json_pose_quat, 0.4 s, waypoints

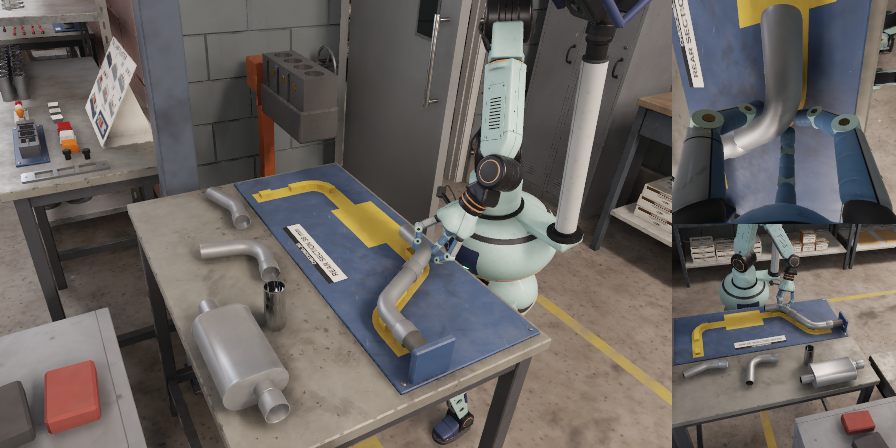R 294 152 40, 37 -30 -88, -72 50 -48, 29, tips 0 -33 146, 14 12 142, -11 12 142. Base. Camera 1010 924 748, -43 -73 -53, -87 49 4
{"arm": {"position": [0.294, 0.152, 0.040], "rotation": [0.100, -0.444, 0.861, -0.225], "gripper": 0.029, "thumb": [0.000, -0.033, 0.146], "index": [0.014, 0.012, 0.142], "middle": [-0.011, 0.012, 0.142]}, "base": [0.000, 0.000, 0.000]}

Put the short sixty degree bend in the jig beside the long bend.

{"arm": {"position": [0.303, 0.157, 0.038], "rotation": [0.112, -0.441, 0.862, -0.222], "gripper": 0.015, "thumb": [0.000, 0.001, 0.128], "index": [0.017, -0.010, 0.136], "middle": [-0.014, -0.011, 0.136]}, "base": [0.000, -0.001, 0.000]}
